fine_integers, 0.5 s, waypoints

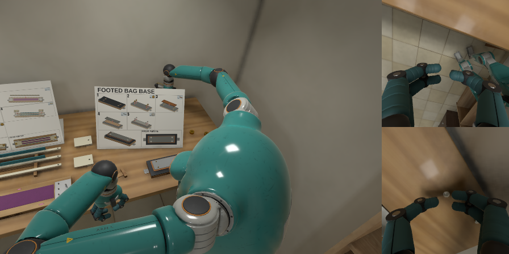R 485 -568 824, 0 -1 -100, 18 -98 1, 22, tips 0 -20 130, 12 19 131, -12 19 131. L 339 177 881, 0 0 -100, -50 -87 0, 14, tips 0 16 129, 12 -15 131, -12 -15 131. Base. Camera 20 503 1700, 20 -72 -66, -92 -37 14
48508,-56816,82427,31196,2769,17,2194,0,-2016,12959,1152,1896,13092,-1152,1879,13082,33922,17725,88051,30341,-8066,41,1386,0,1591,12948,1151,-1524,13080,-1152,-1487,13078,0,0,0

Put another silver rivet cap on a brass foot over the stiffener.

48467,-56625,79716,31197,2767,19,2176,0,-2048,12950,1152,1905,13085,-1152,1888,13074,33923,17725,88049,30341,-8066,39,1406,0,1640,12996,1152,-1535,13073,-1152,-1498,13070,1,-4,0
